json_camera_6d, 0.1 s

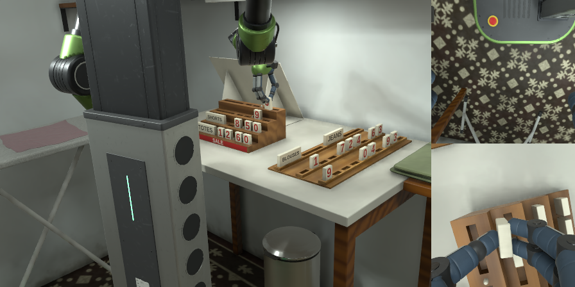R 189 -165 1575, 17 97 14, -83 22 -52, 5, tips 0 -10 144, 12 12 146, -12 12 146. L -201 198 1384, 9 94 34, -66 31 -69, 126, tips 0 75 145, 12 -74 147, -12 -74 147. Base. Camera 1398, -7 -94 -33
{"right": {"position": [0.189, -0.165, 1.575], "rotation": [0.536, 0.028, -0.844, -0.826, 0.224, -0.517], "gripper": 0.005, "thumb": [0.000, -0.010, 0.144], "index": [0.012, 0.012, 0.146], "middle": [-0.012, 0.012, 0.146]}, "left": {"position": [-0.201, 0.198, 1.384], "rotation": [0.749, 0.166, -0.642, -0.657, 0.311, -0.687], "gripper": 0.126, "thumb": [0.000, 0.075, 0.145], "index": [0.012, -0.074, 0.147], "middle": [-0.012, -0.074, 0.147]}, "base": [0.000, 0.000, 0.000]}

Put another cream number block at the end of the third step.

{"right": {"position": [0.182, -0.133, 1.583], "rotation": [0.636, -0.027, -0.771, -0.748, 0.223, -0.625], "gripper": 0.000, "thumb": [0.000, 0.015, 0.130], "index": [0.012, -0.011, 0.133], "middle": [-0.012, -0.013, 0.133]}, "left": {"position": [-0.200, 0.198, 1.384], "rotation": [0.749, 0.167, -0.641, -0.657, 0.310, -0.687], "gripper": 0.126, "thumb": [0.000, 0.075, 0.145], "index": [0.012, -0.074, 0.147], "middle": [-0.012, -0.074, 0.147]}, "base": [0.000, 0.000, 0.000]}
